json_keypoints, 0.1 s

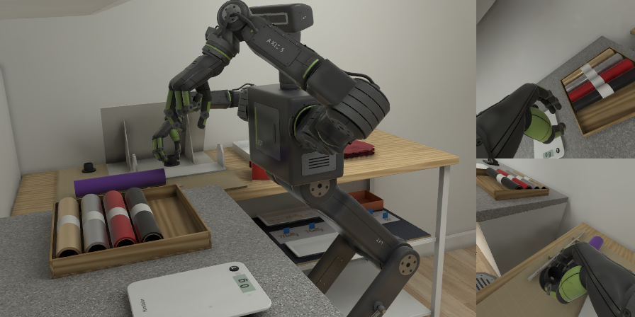R 285 -389 121, -8 37 -93, 94 34 5, 30, tips 15 24 124, 21 69 125, 4 69 125, -12 63 122, -27 65 109. L 401 287 376, 0 0 -100, -100 0 0, 26, tips 15 -26 124, 24 -67 125, 6 -67 125, -10 -40 66, -21 -39 60. Base. Camera 675 1234 579, -35 -89 -28, -92 38 -5
{"right": {"points": [295.4, -432.8, 232.2, 261.7, -397.2, 119.9, 308.8, -380.3, 122.2], "thumb": [15.3, 24.0, 124.1], "index": [20.7, 69.0, 125.2], "middle": [3.6, 69.1, 125.3], "ring": [-12.2, 62.8, 121.7], "little": [-27.2, 64.9, 109.0]}, "left": {"points": [400.7, 287.2, 495.7, 377.8, 287.1, 375.7, 423.5, 287.2, 375.7], "thumb": [15.1, -26.5, 124.3], "index": [23.6, -67.1, 125.4], "middle": [6.0, -67.3, 125.4], "ring": [-10.0, -40.1, 66.3], "little": [-21.5, -38.5, 59.6]}, "base": [0.0, 0.0, 0.000]}

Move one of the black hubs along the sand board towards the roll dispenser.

{"right": {"points": [271.2, -428.8, 225.2, 235.6, -398.9, 113.2, 264.5, -378.7, 114.9], "thumb": [16.3, 40.0, 119.6], "index": [20.2, 58.3, 122.6], "middle": [4.1, 62.6, 123.4], "little": [-27.1, 64.9, 109.0]}, "left": {"points": [401.0, 287.4, 495.7, 377.9, 287.3, 375.7, 423.7, 287.3, 375.6], "index": [23.9, -66.5, 125.7], "ring": [-10.1, -39.8, 65.6], "little": [-21.2, -38.4, 59.6]}, "base": [-0.1, 0.1, 0.000]}
